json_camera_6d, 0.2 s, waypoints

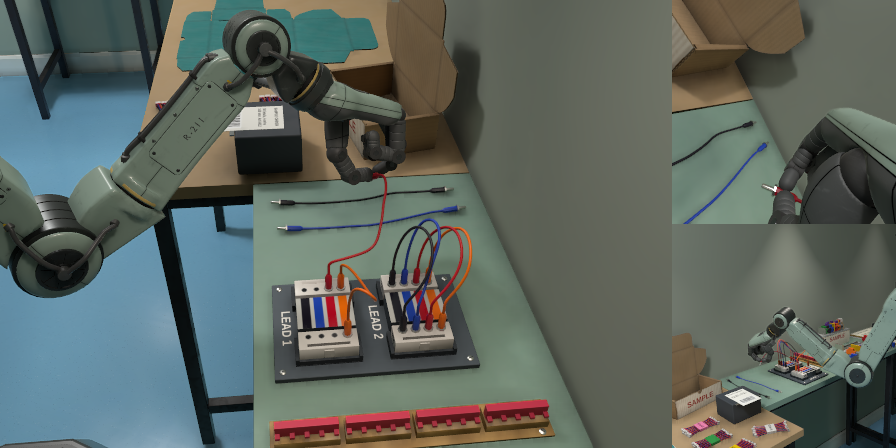R 57 -62 913, 22 88 41, 88 -36 30, 0, tips 22 45 129, 25 65 131, 8 54 76, -13 51 68. Base. Camera 633, 1 -77 -64
{"arm": {"position": [0.057, -0.062, 0.913], "rotation": [-0.409, -0.297, 0.863, 0.885, -0.360, 0.296], "gripper": 0.000, "thumb": [0.022, 0.045, 0.129], "index": [0.025, 0.065, 0.131], "middle": [0.008, 0.054, 0.076], "ring": [-0.013, 0.051, 0.068]}, "base": [0.000, 0.000, 0.000]}

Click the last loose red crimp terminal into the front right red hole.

{"arm": {"position": [0.027, -0.044, 0.876], "rotation": [-0.565, -0.088, 0.820, 0.728, -0.522, 0.445], "gripper": 0.000, "thumb": [0.023, 0.050, 0.126], "index": [0.026, 0.060, 0.128], "middle": [0.008, 0.053, 0.077], "ring": [-0.013, 0.051, 0.068]}, "base": [0.000, 0.000, 0.000]}
